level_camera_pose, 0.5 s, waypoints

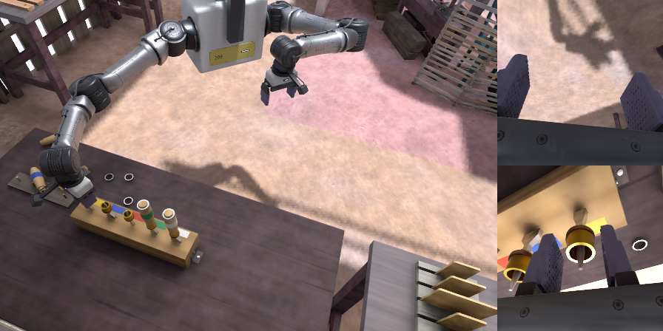R -446 836 505, 0 100 1, -82 0 57, 40. L 145 706 862, 0 100 0, -89 0 -45, 94. Base. Camera 983, 5 79 61, 100 -6 0
R389709376500600501418500557040 L536677466500600500411500455094 B500500500

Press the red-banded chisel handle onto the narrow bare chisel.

R389703388498600498419500559049
